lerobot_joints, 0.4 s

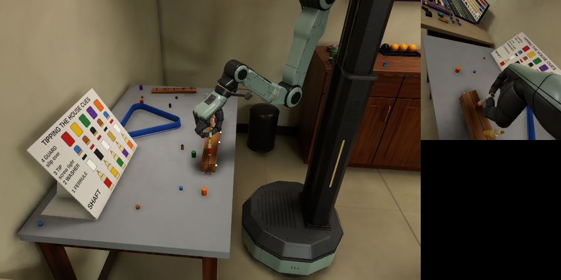R joints -41 6 120 -1 -87 2, 459 346 131, 2 2 -100, 78 62 3, 2, tips 22 39 128, 25 66 131, 8 54 76, -14 52 67. Torso joints 693. Base. Camera 345 1323 767, 9 -83 -55, -99 -11 1
{"j1.pos": -40.8, "j2.pos": 6.4, "j3.pos": 119.5, "j4.pos": -1.3, "j5.pos": -87.1, "j6.pos": 1.7, "grip.pos": 1, "thumb_x.pos": 22.5, "thumb_y.pos": 39.1, "thumb_z.pos": 128.1, "index_x.pos": 24.9, "index_y.pos": 66.0, "index_z.pos": 130.6, "middle_x.pos": 8.0, "middle_y.pos": 53.8, "middle_z.pos": 76.0, "ring_x.pos": -13.6, "ring_y.pos": 52.2, "ring_z.pos": 67.0, "t1.pos": 692.8, "forward.pos": 0.0, "left.pos": 0.0, "turn_left.pos": 0.0}

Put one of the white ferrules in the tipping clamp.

{"j1.pos": -40.8, "j2.pos": 5.6, "j3.pos": 118.3, "j4.pos": -1.4, "j5.pos": -85.1, "j6.pos": 1.9, "grip.pos": 0, "thumb_x.pos": 23.0, "thumb_y.pos": 42.9, "thumb_z.pos": 126.5, "index_x.pos": 25.8, "index_y.pos": 62.0, "index_z.pos": 128.6, "middle_x.pos": 8.1, "middle_y.pos": 53.0, "middle_z.pos": 76.7, "ring_x.pos": -13.5, "ring_y.pos": 52.3, "ring_z.pos": 67.1, "t1.pos": 692.8, "forward.pos": 0.0, "left.pos": 0.0, "turn_left.pos": 0.0}
